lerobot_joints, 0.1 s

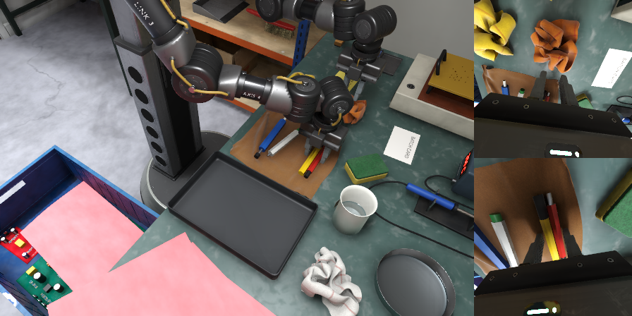R joints 21 -9 -25 64 -18 -87 -46, 495 -40 18, 0 -1 -100, 100 0 0, 38. L joints 15 -6 -11 90 -10 -107 -69, 495 141 109, 0 0 -100, 100 -1 0, 27. Torso joints 865. Base. Camera 637 -634 741, -35 51 -79, 83 56 0
{"right_j1.pos": 21.2, "right_j2.pos": -8.6, "right_j3.pos": -24.5, "right_j4.pos": 64.0, "right_j5.pos": -17.6, "right_j6.pos": -86.8, "right_j7.pos": -46.5, "right_grip.pos": 34, "left_j1.pos": 15.3, "left_j2.pos": -6.0, "left_j3.pos": -10.7, "left_j4.pos": 90.4, "left_j5.pos": -10.5, "left_j6.pos": -106.7, "left_j7.pos": -68.6, "left_grip.pos": 24, "t1.pos": 865.2, "forward.pos": 0.0, "left.pos": 0.0, "turn_left.pos": 0.0}

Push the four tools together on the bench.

{"right_j1.pos": 21.6, "right_j2.pos": -8.6, "right_j3.pos": -25.9, "right_j4.pos": 65.7, "right_j5.pos": -17.2, "right_j6.pos": -89.8, "right_j7.pos": -45.5, "right_grip.pos": 35, "left_j1.pos": 15.3, "left_j2.pos": -6.0, "left_j3.pos": -10.7, "left_j4.pos": 90.4, "left_j5.pos": -10.5, "left_j6.pos": -106.7, "left_j7.pos": -68.6, "left_grip.pos": 25, "t1.pos": 865.2, "forward.pos": -0.1, "left.pos": 0.0, "turn_left.pos": 0.0}
